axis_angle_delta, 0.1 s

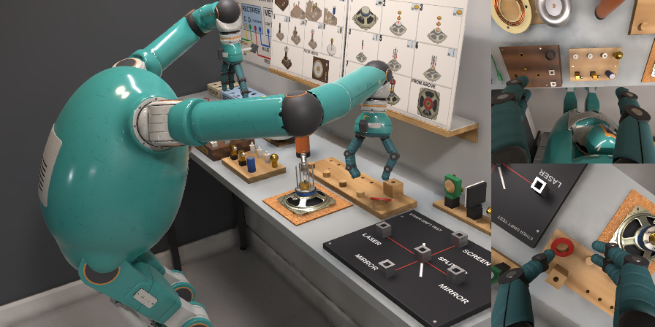R 510 -395 918, -23 -21 -95, -66 75 -1, 55, tips 0 -37 146, 12 36 147, -12 35 147. L 361 90 1043, 0 0 -100, 0 -100 0, 126, tips 0 75 145, 12 -74 147, -12 -74 147. Base. Camera -201 -1517 1527, 31 87 -39, 92 -37 -10

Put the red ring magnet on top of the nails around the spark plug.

right position: 1.3 -2.0 -1.6; rotation: -0.25 0.44 0.86 5.8; gripper: 5.5; thumb: 0.0 0.0 0.0; index: 0.0 0.0 0.0; middle: 0.0 0.0 0.0
left position: 0.0 0.0 0.0; rotation: -0.49 0.87 0.07 0.1
